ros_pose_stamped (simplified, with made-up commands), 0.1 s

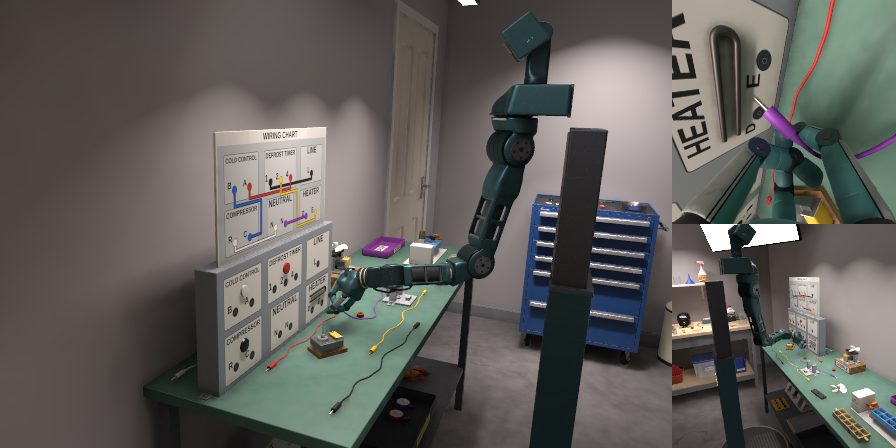R 546 212 902, 62 10 -78, -76 32 -56, 13, tips 0 30 105, 1 0 146, 12 -7 130. Base. Camera -61 1586 1504, 38 -90 -21, -92 -40 3
pose: {position: {x: 0.5456, y: 0.2120, z: 0.9021}, orientation: {x: -0.562, y: 0.758, z: -0.152, w: 0.294}}
gripper: {position: 0.0130}
thumb: {thumb_x: 0.0000, thumb_y: 0.0296, thumb_z: 0.1047}
index: {index_x: 0.0008, index_y: 0.0005, index_z: 0.1457}
middle: {middle_x: 0.0119, middle_y: -0.0069, middle_z: 0.1303}
base: {forward: 0.0000, left: 0.0000, turn_left: 0.000}

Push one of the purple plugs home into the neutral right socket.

pose: {position: {x: 0.5263, y: 0.2131, z: 0.9031}, orientation: {x: -0.563, y: 0.756, z: -0.157, w: 0.296}}
gripper: {position: 0.0168}
thumb: {thumb_x: 0.0000, thumb_y: 0.0291, thumb_z: 0.1064}
index: {index_x: -0.0042, index_y: -0.0021, index_z: 0.1422}
middle: {middle_x: 0.0138, middle_y: -0.0075, middle_z: 0.1291}
